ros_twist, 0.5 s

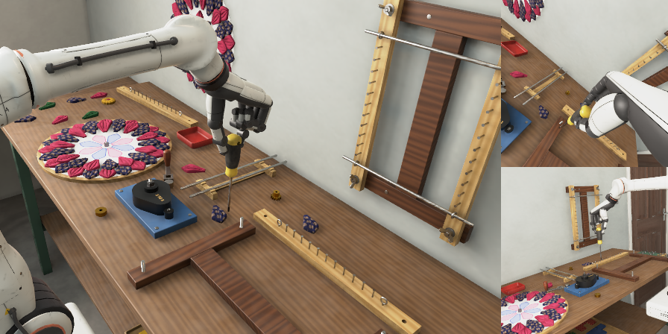R 547 84 1071, 4 3 -100, 99 13 4, 12, tips 24 43 176, 22 89 178, 9 64 89, -14 61 79, -31 59 72. Base. Camera -7 -596 1524, 58 64 -50, 76 -64 5

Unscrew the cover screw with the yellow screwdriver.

twist: {linear: {x: -0.070, y: 0.116, z: -0.009}, angular: {x: 0.02, y: -0.02, z: 0.02}}
gripper: {position: 0.000}
thumb: {thumb_x: 0.000, thumb_y: 0.000, thumb_z: 0.000}
index: {index_x: 0.000, index_y: 0.000, index_z: 0.000}
middle: {middle_x: 0.000, middle_y: 0.000, middle_z: 0.000}
ring: {ring_x: 0.000, ring_y: 0.000, ring_z: 0.000}
little: {little_x: 0.000, little_y: 0.000, little_z: 0.000}
cmd_vel: {linear: {x: 0.000, y: 0.000}, angular: {z: 0.000}}
